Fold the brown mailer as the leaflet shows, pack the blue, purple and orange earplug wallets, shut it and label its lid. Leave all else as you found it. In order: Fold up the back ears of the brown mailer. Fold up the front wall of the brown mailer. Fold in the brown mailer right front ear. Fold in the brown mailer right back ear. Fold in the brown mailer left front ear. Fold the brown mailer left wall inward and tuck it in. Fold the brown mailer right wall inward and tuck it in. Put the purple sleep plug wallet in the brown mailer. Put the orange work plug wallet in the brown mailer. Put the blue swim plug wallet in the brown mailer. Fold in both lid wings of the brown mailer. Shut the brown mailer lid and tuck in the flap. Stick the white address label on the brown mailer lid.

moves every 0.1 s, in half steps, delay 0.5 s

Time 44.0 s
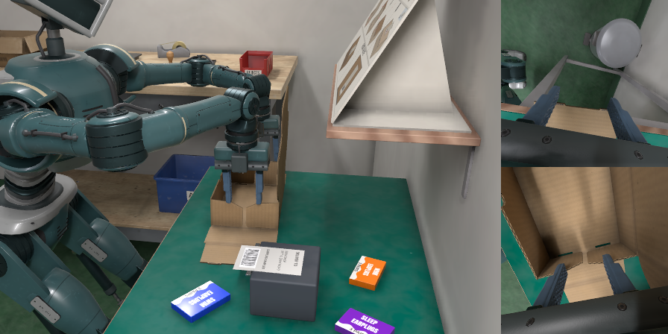C522 R497622497502600500599498486055e449565439 L508637592507600499599493485073e460585653

L501478485506496492500
L501472480509494491500
L500470478507494490500
L499472475501494489500
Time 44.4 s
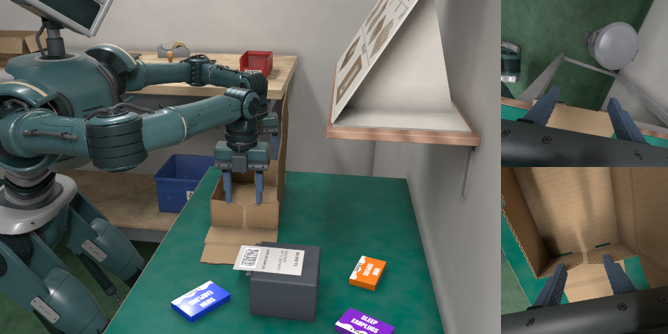C522 R497622497502600500599498485055e449565439 L508636593510600499599490494073e459585654

L499472471494492488500
L498476468489492490500
L498484466486492491500
L498490466486494491500
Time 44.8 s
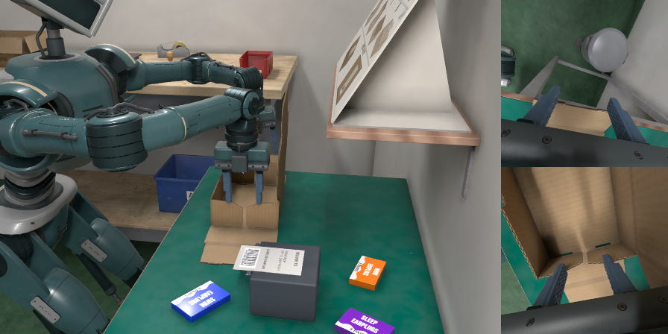C522 R497622497502600500599498486055e449565439 L507630592516598506599484495072e460583653

L498494463494494490500
L497498459500494491500
L497496454502494490500
L496492456502496487500e524492469
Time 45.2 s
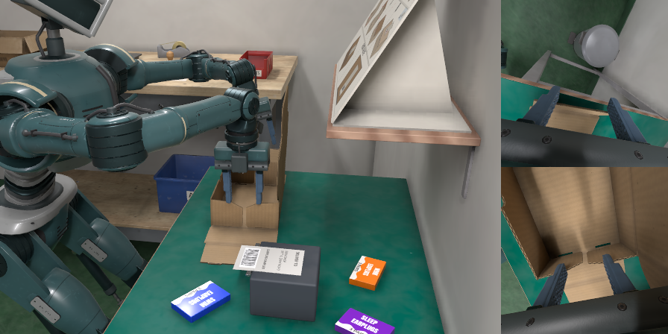C522 R497622497502600500599498486055e449565439 L506624587524597503597476500072e462581652

L498488462501498489500e519488478
L498482466500500491500
L498474463500500496500
L499468455499500497500
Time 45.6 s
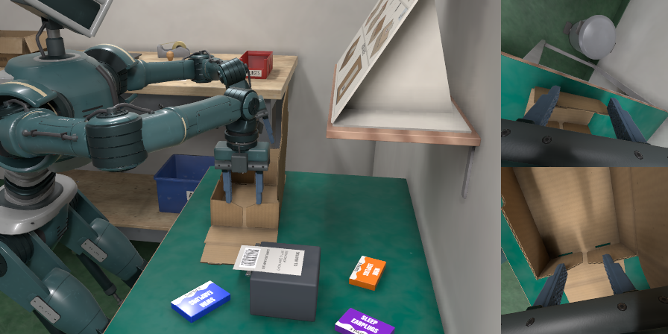C522 R497622497502600500599498486055e449565439 L505622579531595502595469505073e464581650

L497472445
L497482437
L497494432
L499504437
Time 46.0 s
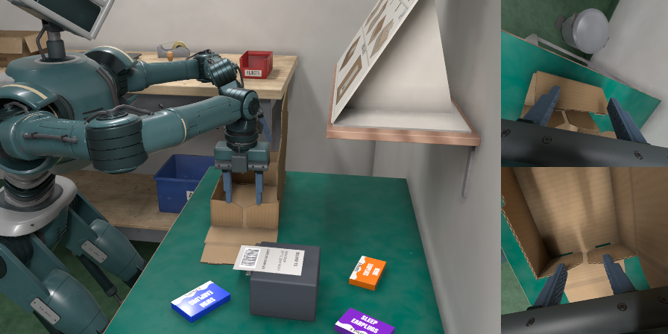C522 R497622497502600500599498486055e449566439 L504618572539592503592461506072e468580644

L499514446
L501520452
L504524449
L510526456500500500507
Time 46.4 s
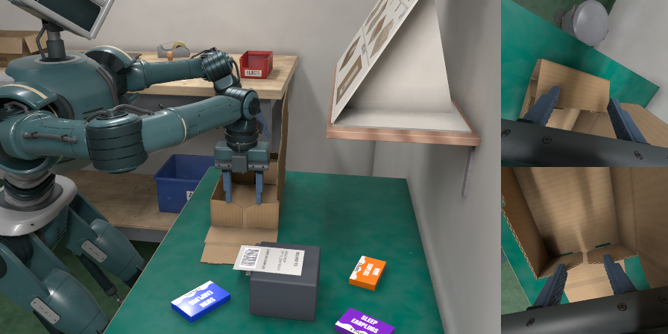C522 R497622497502600500599498486055e449566440 L502612560540592503591460506073e474576634

L515530478500498500500
L520530501500498500516
L520528509
L516526512
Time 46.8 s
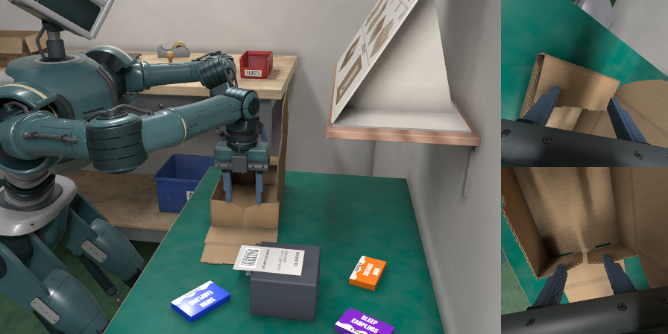C522 R497622497502600500599498486055e449566440 L501614548540592503591460506073e479577622

L515524514
L513520510
L510514507
hold
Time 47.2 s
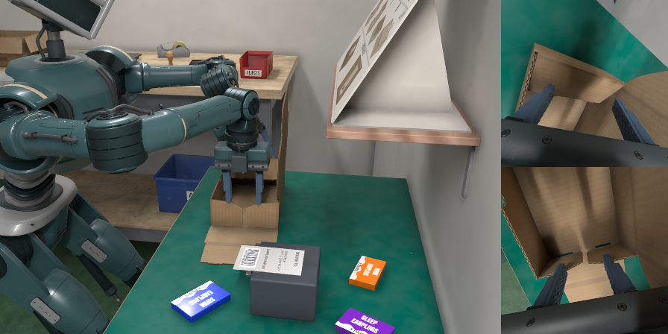C522 R497622497502600500599498485055e449566440 L503619545540592503591460507090e480579617

hold
L507504517500494500500
L508506530500490500500
L508510526
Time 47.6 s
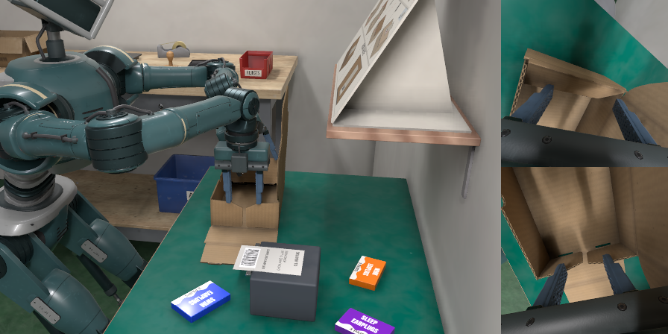C522 R497622497502600500599498485055e449566440 L505622547540592503591460507090e479581620

L508516520504498500500
R500548496 L508522520506504501500
L507524517506512501500
L507526517507518499500
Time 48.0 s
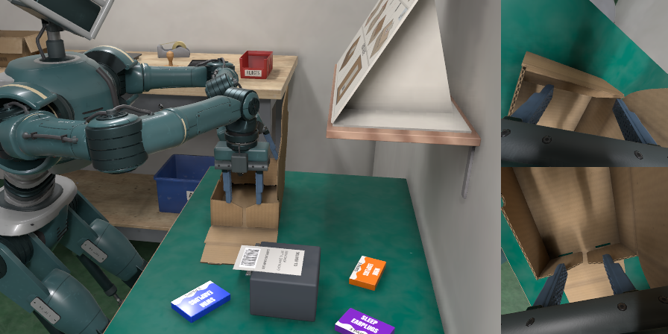C522 R497622497502600500599498485055e449566440 L505622549540591503591460510090e479582621

R500548496499500506509 L507526514505520498500
R499546497 L507528514506518501500
R497544496 L506530512505516503500
L505538513508514502500
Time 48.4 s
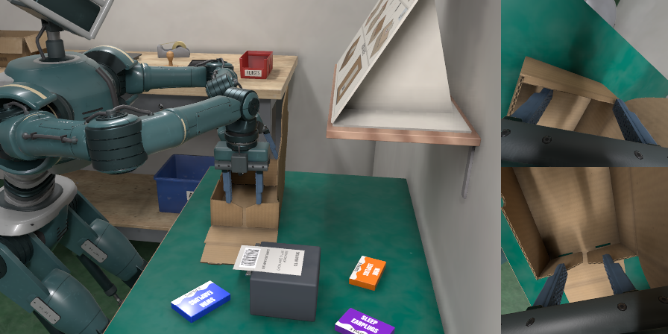C522 R497622497502600501599498485055e449566439 L505623551540592502591460510090e478582624

L504542515
L503546517509508504500
L503550517
L503550517
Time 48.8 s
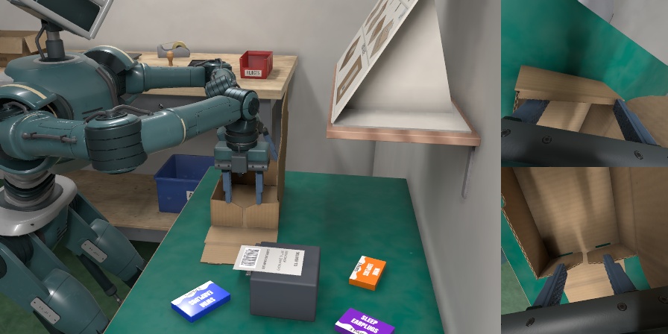C522 R497622497502600501599498485056e449566439 L505625551542591497591458500091e477583627

hold
hold
R498534510 L503538530
R500526522 L504530542
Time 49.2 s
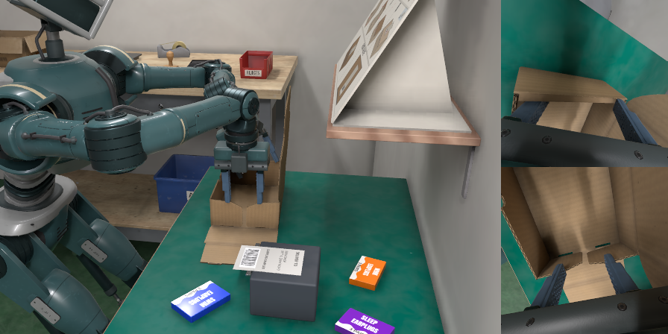C522 R497622497502600501599498485059e449566439 L505626551544590496590456498091e476584628

R503524530 L505528551
R505524531 L504528548
R506524529 L501528545
R505524527 L500528542
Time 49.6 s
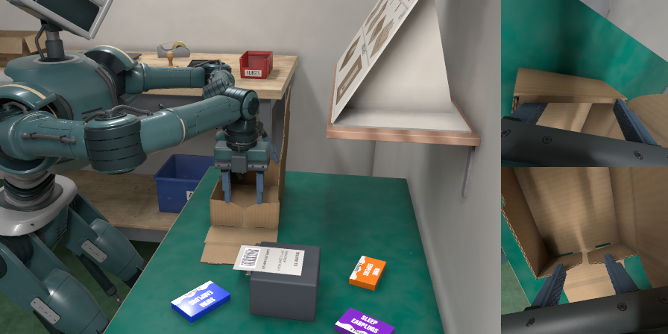C522 R497622497502600501599498485059e449566439 L505626551545589496589455498092e476584628

hold
R503524499 L498528514
hold
L496528509
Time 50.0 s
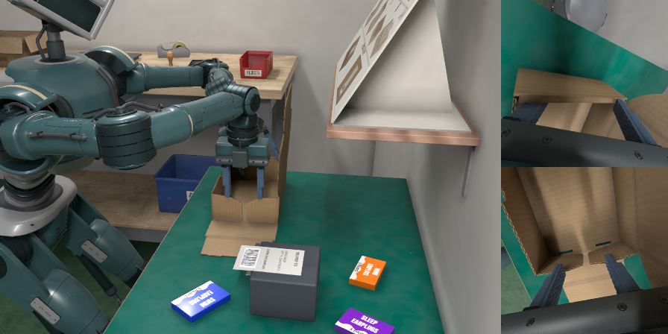C522 R497622504501600500599499486061e451565444 L507626558545589496589455496092e473584634

hold
hold
R503520504 L497534507496498513500
R502516510 L496538505487494514500
